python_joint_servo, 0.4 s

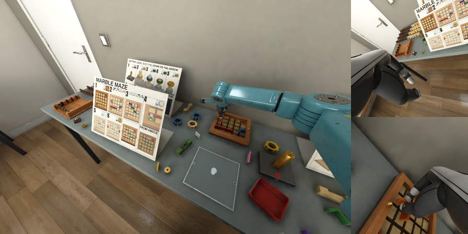R joints 94 46 -95 80 49 -84 82, 613 -402 60, -14 -13 -98, 70 -72 0, 0, tips 15 38 124, 17 56 126, 7 44 68. L joints 29 81 31 122 90 -105 28, 381 423 328, 0 0 -100, -100 0 0, 6, tips 15 -31 124, 16 -62 125, 6 -44 74. Torso joints 238. Base. Head -14 41. Camera 178 -21 500, 73 -18 -66, -24 -97 0
right.servo_j([1.637, 0.810, -1.652, 1.391, 0.847, -1.472, 1.423])
right.gripper.move(0.000)
right.move_thumb(0.015, 0.038, 0.124)
right.move_index(0.017, 0.056, 0.126)
right.move_middle(0.007, 0.044, 0.068)
left.servo_j([0.511, 1.419, 0.547, 2.130, 1.566, -1.835, 0.494])
left.gripper.move(0.006)
left.move_thumb(0.015, -0.031, 0.124)
left.move_index(0.016, -0.062, 0.125)
left.move_middle(0.006, -0.044, 0.074)
torso.move(0.238)
base.move(0.000, 0.000, 0.000)
head.move(-0.246, 0.717)

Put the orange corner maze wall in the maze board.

right.servo_j([1.615, 0.799, -1.654, 1.374, 0.835, -1.454, 1.433])
right.move_thumb(0.015, 0.042, 0.123)
right.move_index(0.016, 0.052, 0.124)
right.move_middle(0.006, 0.044, 0.068)
left.gripper.move(0.007)
left.move_index(0.015, -0.061, 0.125)
left.move_middle(0.007, -0.044, 0.074)
